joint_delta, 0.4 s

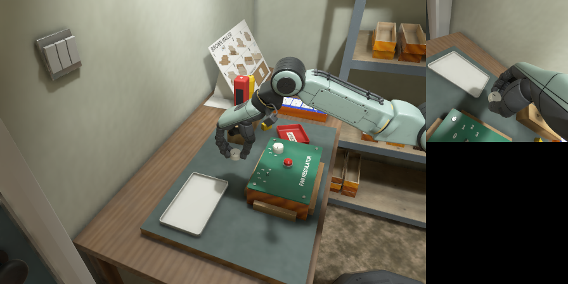R joints -69 14 99 -5 -77 8, 289 547 135, -1 -1 -100, 50 87 -2, 22, tips 20 34 149, 31 75 150, 8 75 150, -14 52 67. Torso joints 742. Base. Camera -341 648 649, 80 -5 -60, -10 -99 -6

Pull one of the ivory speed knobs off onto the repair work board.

R521582292508633492485t502522494i498489497m500490496r500500500 B500500500
